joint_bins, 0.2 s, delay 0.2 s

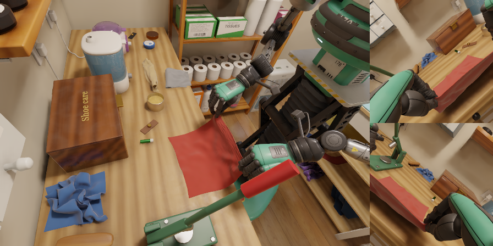R joints -9 23 -41 123 -21 -58 43, 362 -31 114, 26 8 -96, 94 18 28, 0, tips 13 41 124, 22 48 125, 2 48 125, -13 47 122, -28 48 110. L joints -8 65 -39 130 -12 -43 72, 358 183 116, 27 -9 -96, -94 18 -28, 0, tips 14 -42 125, 21 -50 126, 4 -51 126, -12 -47 122, -28 -48 110. Torso joints 440. Base. Camera 647 362 614, -24 -58 -78, -96 27 10

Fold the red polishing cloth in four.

143 128 144 140 162 86 114 0 128 128 128 128 128 128 128 128 128 128 128 128 128 128 128 158 108 126 135 168 80 107 0 128 128 128 128 128 128 128 128 128 128 128 128 128 128 128 128 128 128 128
